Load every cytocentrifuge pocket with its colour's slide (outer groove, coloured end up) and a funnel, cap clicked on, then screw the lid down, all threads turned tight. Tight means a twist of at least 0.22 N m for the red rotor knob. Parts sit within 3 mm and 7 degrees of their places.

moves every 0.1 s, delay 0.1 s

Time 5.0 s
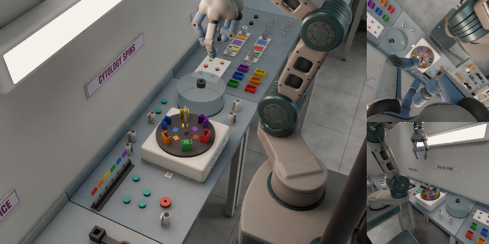C544 R519651482500600500455500411064t500459657i476500601m500542658r458500658e576619451

hold
Rt500511500m500489499r511500499
Rt500518501m500491502r509500502
Rt500519500m500491502r520500493
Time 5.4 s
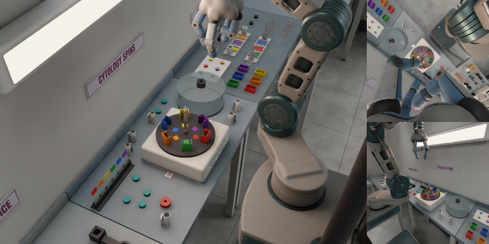C544 R519651482500600500455500411053t500465658i477500598m500537658r463500658e576619451

Rm500490500r520500492
Rm500487498r520500491
Rt500501500m500489498r519500490
Rr518500489
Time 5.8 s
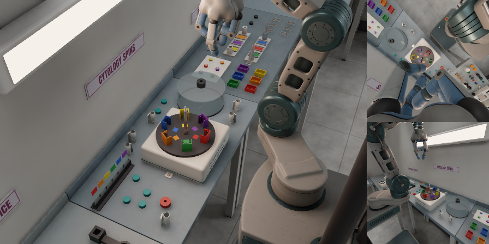C544 R519651482500600500455500411025t500480657i477500598m500525658r485500650e576619451

Rr517500488
Rr515500487
Rr514500488
Rr512500490
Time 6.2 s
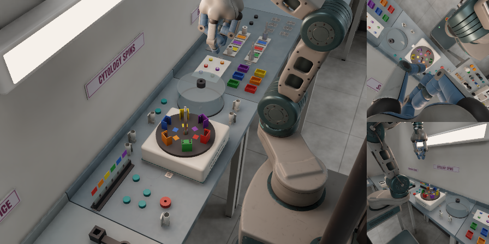C544 R519651482500600500455500411021t500480658i477500598m500520657r503500638e576619451

Rr511500491
R500501500
R498505499
R496511498
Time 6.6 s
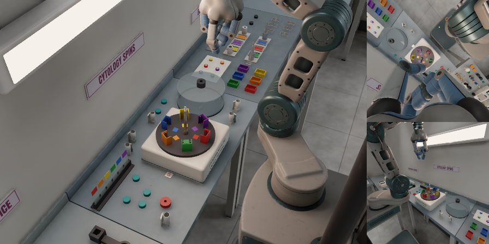C544 R519652482500600500455500411021t500480658i477500597m500520657r515500628e576619451

R490525496
R484540494
R479550492
R477554491
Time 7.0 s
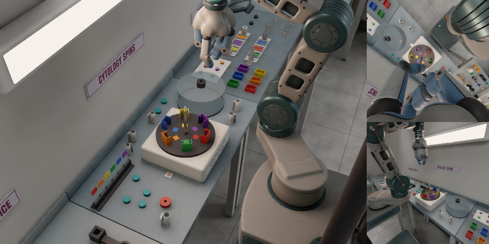C544 R514664480500600500455500411021t500480658i477500597m500520657r515500628e577619451

R476555491
R476555491
R478552491
R481547492
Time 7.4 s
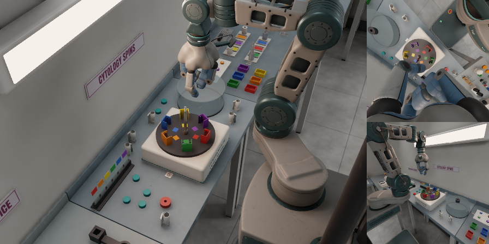C544 R504688476501600500455500411021t500480658i477500597m500520657r515500628e573619453

R487533495
R493518498
R498506499
hold
